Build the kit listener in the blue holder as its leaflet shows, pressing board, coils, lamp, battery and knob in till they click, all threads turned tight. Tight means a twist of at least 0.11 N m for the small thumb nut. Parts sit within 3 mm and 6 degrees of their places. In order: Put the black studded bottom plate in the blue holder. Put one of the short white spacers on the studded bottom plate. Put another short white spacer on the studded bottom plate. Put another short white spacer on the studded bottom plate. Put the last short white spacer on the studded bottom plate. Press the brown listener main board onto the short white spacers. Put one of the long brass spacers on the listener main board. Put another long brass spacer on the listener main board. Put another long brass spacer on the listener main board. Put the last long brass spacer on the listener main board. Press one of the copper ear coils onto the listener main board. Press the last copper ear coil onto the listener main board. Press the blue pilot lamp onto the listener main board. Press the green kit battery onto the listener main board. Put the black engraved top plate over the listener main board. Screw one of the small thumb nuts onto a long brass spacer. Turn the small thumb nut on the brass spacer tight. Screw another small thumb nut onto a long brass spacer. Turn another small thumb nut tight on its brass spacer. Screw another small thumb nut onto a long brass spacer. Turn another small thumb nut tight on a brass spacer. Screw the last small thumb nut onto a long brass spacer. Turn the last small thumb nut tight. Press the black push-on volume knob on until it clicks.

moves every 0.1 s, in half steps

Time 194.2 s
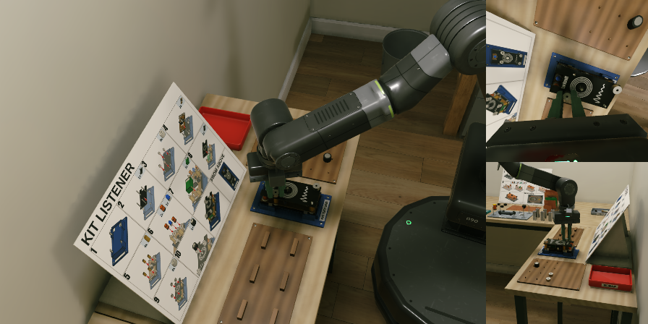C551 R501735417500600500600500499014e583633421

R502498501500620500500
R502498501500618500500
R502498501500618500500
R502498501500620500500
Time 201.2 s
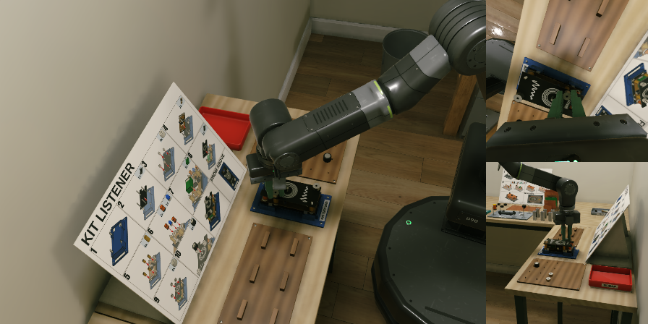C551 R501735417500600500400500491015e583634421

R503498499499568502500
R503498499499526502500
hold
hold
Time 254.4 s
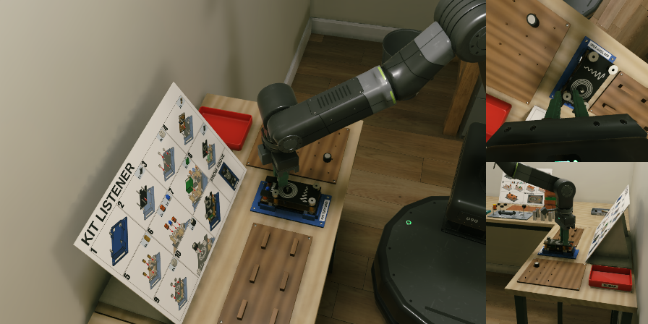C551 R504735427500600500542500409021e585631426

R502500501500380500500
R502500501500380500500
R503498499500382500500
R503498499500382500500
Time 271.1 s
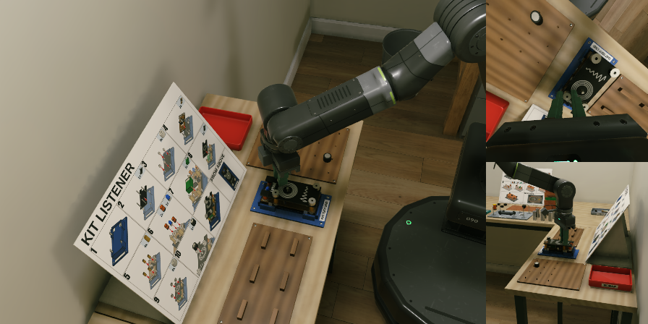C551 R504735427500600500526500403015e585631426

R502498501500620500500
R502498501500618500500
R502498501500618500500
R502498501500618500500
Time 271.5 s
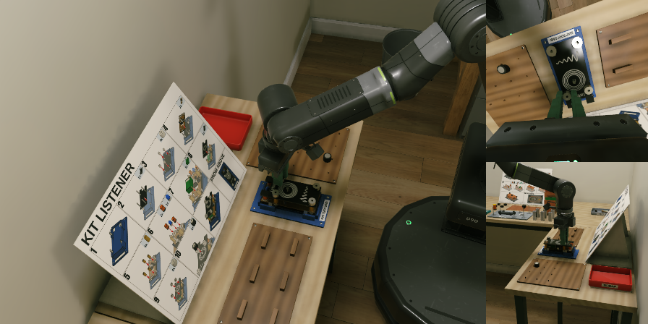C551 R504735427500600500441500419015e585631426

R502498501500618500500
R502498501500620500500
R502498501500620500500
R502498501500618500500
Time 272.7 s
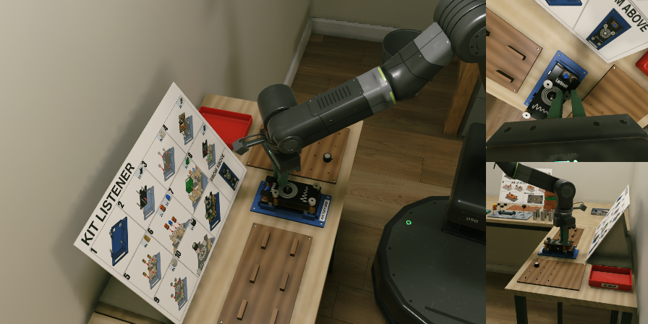C551 R504736427500600500461500592015e585631426

R502498501500500500510
R502498501500500500507
hold
hold
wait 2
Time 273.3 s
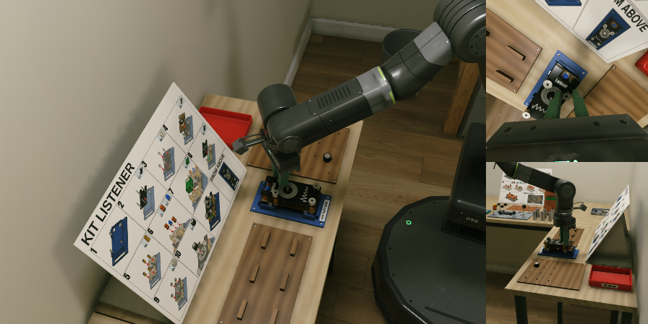C551 R504735427500600500461500592022e585631426

R503498499500492500500
R503498499500450500500
R503498499500406500500
R502498501500386500500
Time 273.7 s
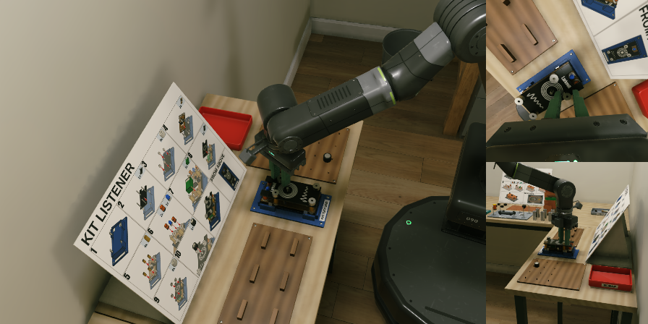C551 R504735427500600500423500564022e585631426

R502498501500382500500
R502500501500382500500
R502500501500382500500
R502498501500380500500
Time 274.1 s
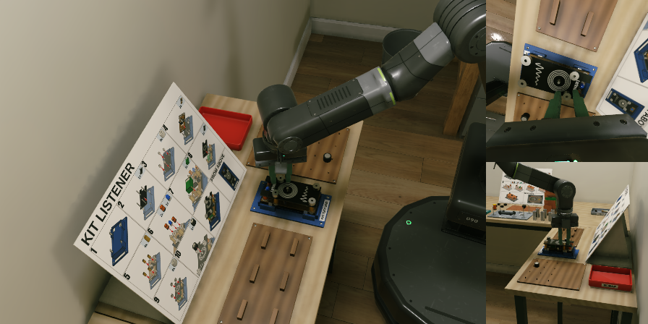C551 R504736427500600500402500480022e585631425

R502498501500380500500
R503498499500382500500
R503498499500382500500
R502498501500382500500
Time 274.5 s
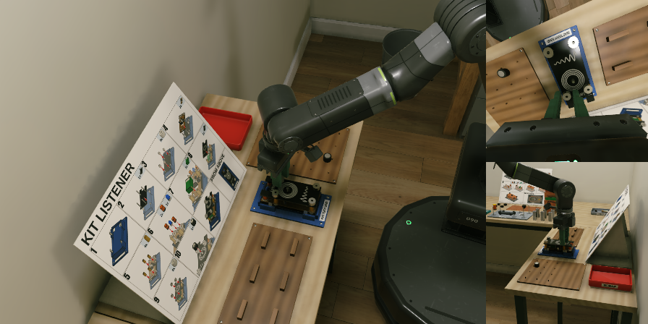C551 R504735427500600500455500411022e585631425

R502498501500382500500
R502498501500380500500
R502498501500380500500
R502498501500382500500
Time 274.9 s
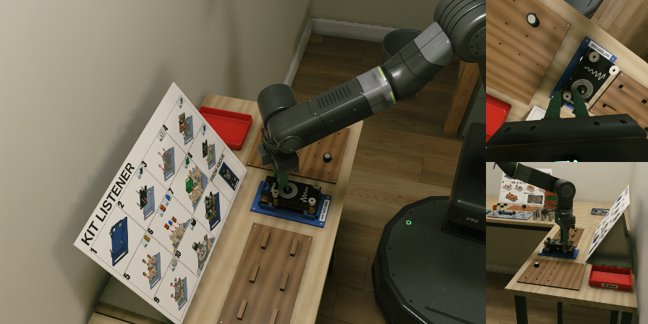C551 R504735427500600500542500409022e585631426

R503500499500382500500
R503500499500382500500
R502498501500382500500
R502498501500382500500
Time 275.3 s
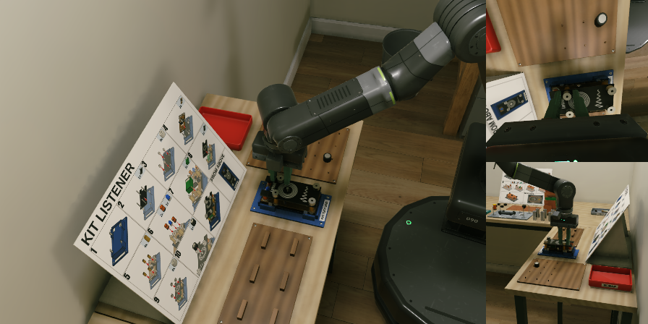C551 R504735427500600500594500465022e585631426

R502498501500390500478
R503498499500430500500
hold
hold
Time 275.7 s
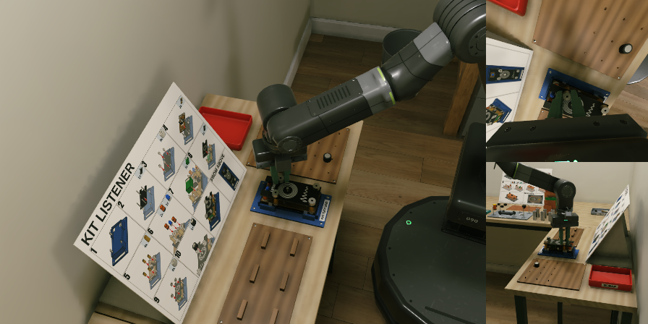C551 R504735427500600500599500517014e585631425

hold
hold
R502498501499508502500
R502498501499548502500
R502498501500590500500
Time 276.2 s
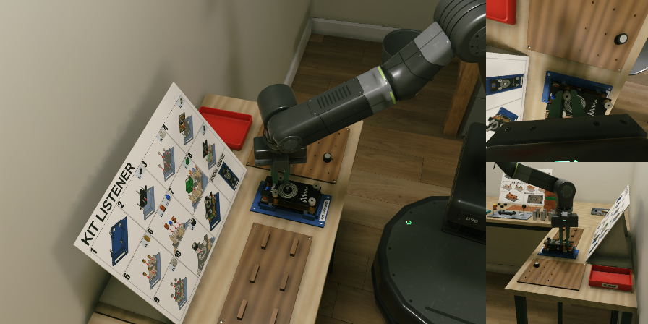C551 R504735427500600500600500502014e585631426

R502498501500610500500
R502498501500616500500
R502498501500616500500
R502498501500616500500
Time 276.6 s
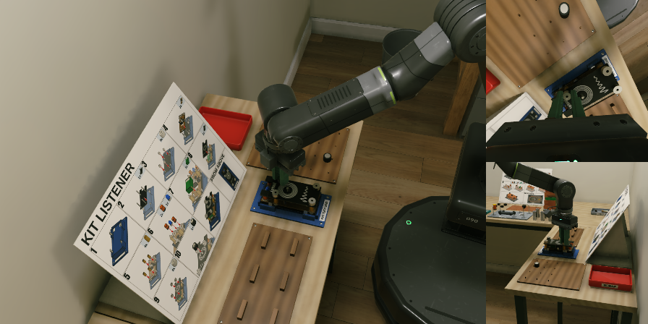C551 R504735427500600500559500419014e585631426

R502498501500616500500
R502498501500614500500
R502498501500614500500
R502498501500616500500
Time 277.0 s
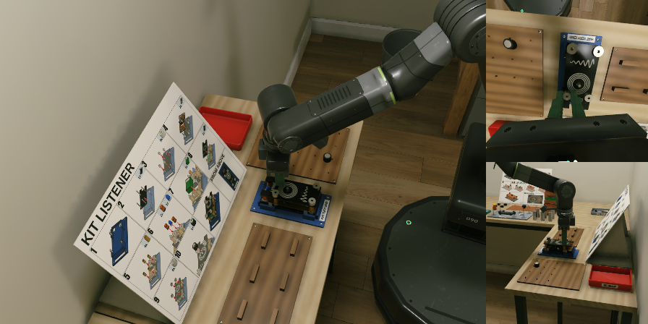C551 R504735427500600500476500403014e585631426

R503498499500616500500
R503498499500616500500
R503498499500616500500
R502498501499616502500
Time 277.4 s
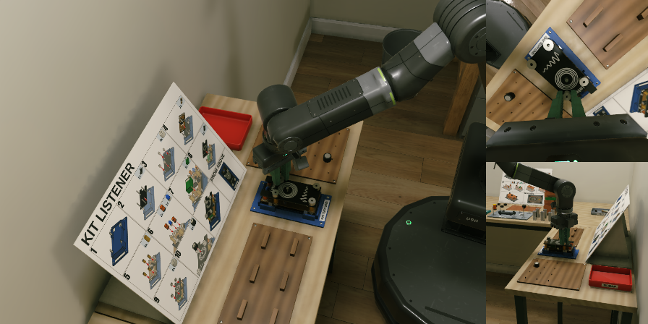C551 R504735427500600500416500446014e585631425

R502498501499618502500
R502498501500610500500
R502498501500568500500
R502498501500524500500
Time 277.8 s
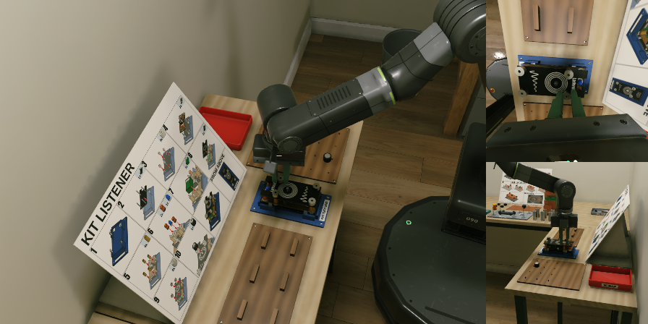C551 R504735427500600500401500515014e585631425

hold
hold
R503498499499544502500
R503498499499580502500
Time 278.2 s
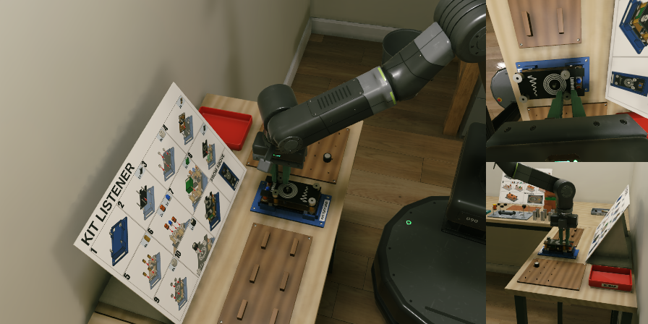C551 R504735427500600500404500529015e585631426

R502498501500560500500
R502498501500522500500
hold
R502498501500502500500
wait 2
R502498501500500500510
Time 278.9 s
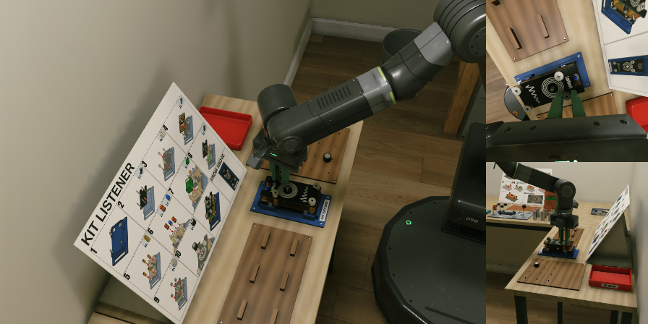C551 R504735427500600500416500554015e585631426

R502498501500500500507
hold
hold
hold
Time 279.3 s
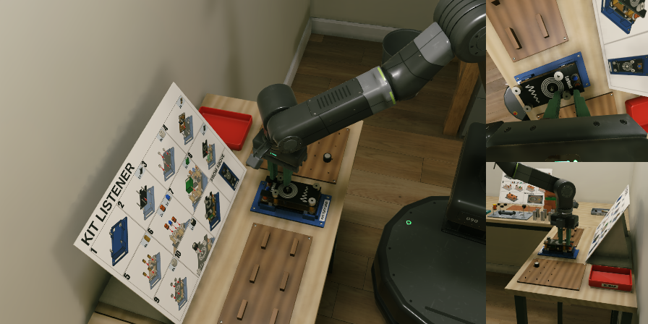C551 R504735427500600500416500554025e585631426

hold
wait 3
R503482499
R506464502500496500500
R513462510500480500500
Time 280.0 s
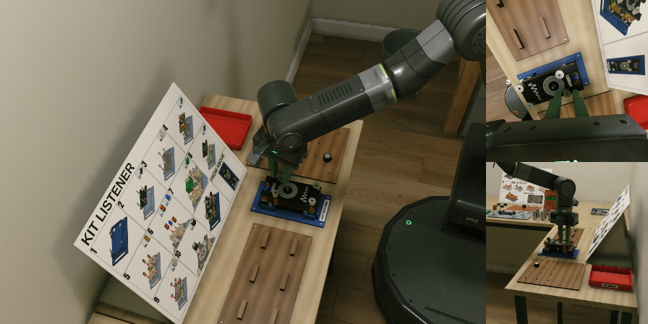C551 R505732427500600500415500553022e587630426

R523472518500462500505
R533486524500444500500
R542498530500432500500
R544506535500428500500
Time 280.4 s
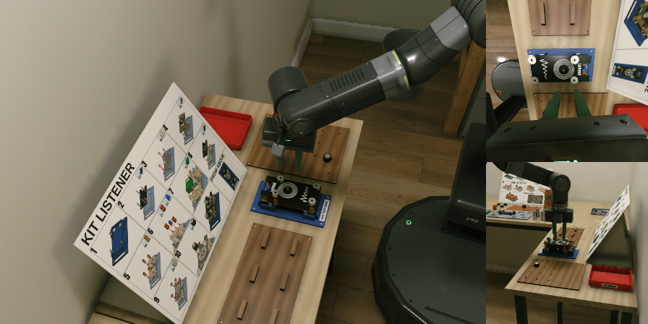C551 R510728431500600500403500523027e593626429

R544508535500426500500
R545506534500424500500
R545506534500426500500
R544506535500426500500
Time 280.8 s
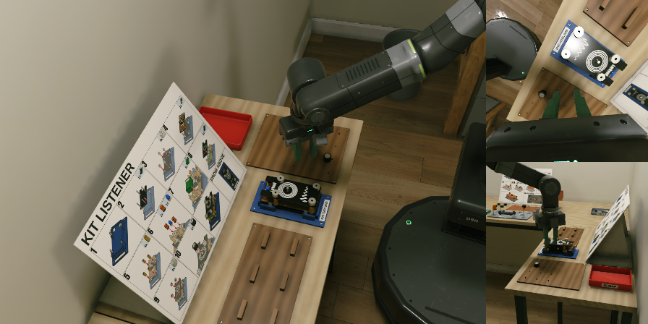C551 R520730440500600500408500461027e599622432

R545506534500424500500
R545506534500424500500
R543508533500426500500
R539518531502434501500
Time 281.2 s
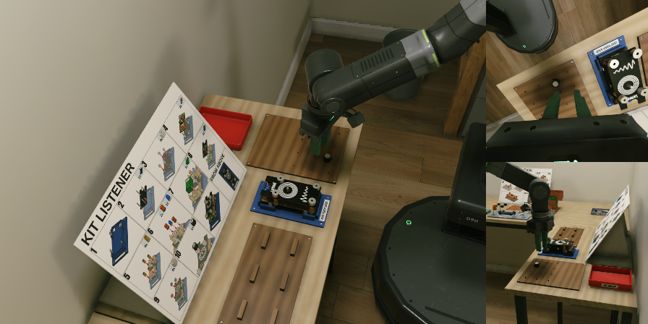C551 R529732447500600499444499417027e604619435

R533530524503444499500
R522536515501464498500
R510536506500486500500
R504522502
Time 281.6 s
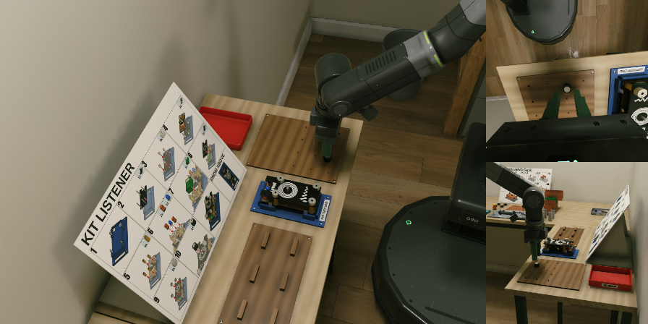C551 R534740451500600500469500405027e603620436

hold
R503498499500500500500
hold
hold
R501514498
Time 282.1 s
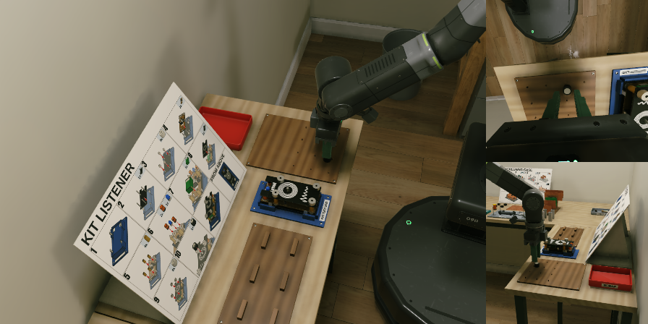C551 R534740451500600500469500405027e602620436

R501526498
R500530500
R500524500
R501512498
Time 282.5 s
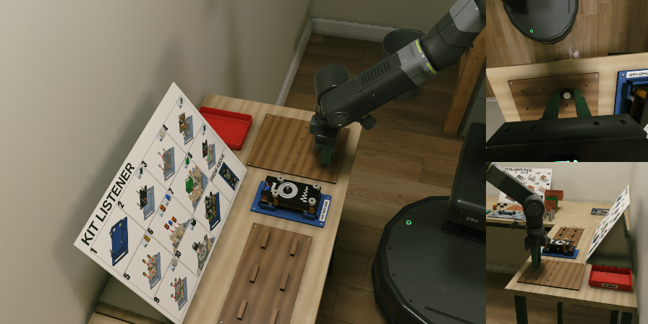C551 R534746451500600500469500405027e598622436

R503502499
hold
R502498501500500500473
hold
hold
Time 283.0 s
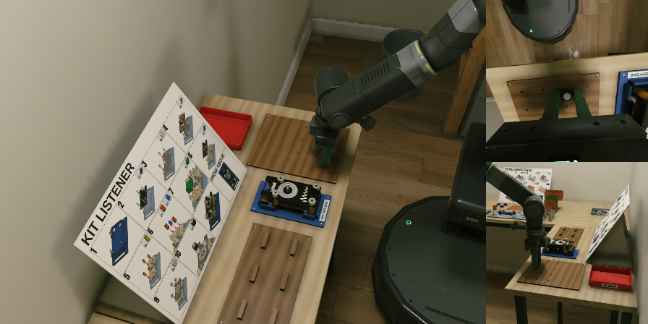C551 R534747451500600500469500405027e598622436

hold
hold
hold
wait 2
R503482499
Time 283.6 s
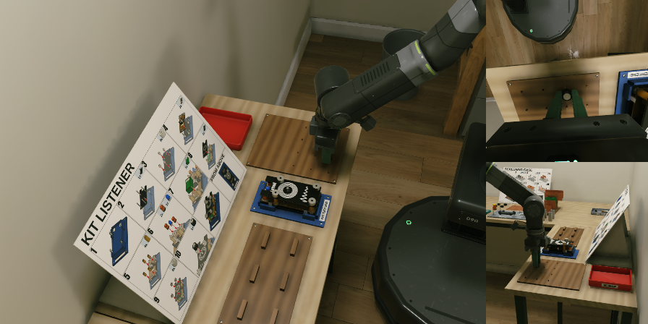C551 R534746451500600500469500405018e598622436

R501460498
R495430491
R487412484
R470418462
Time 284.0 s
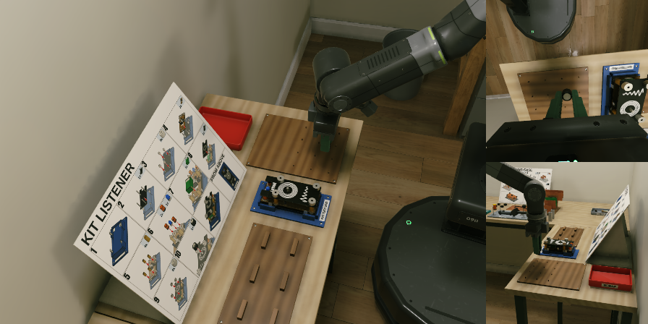C551 R532731448500600500469500405018e606619436

R452438439
R437468422
R432488418
R432498418
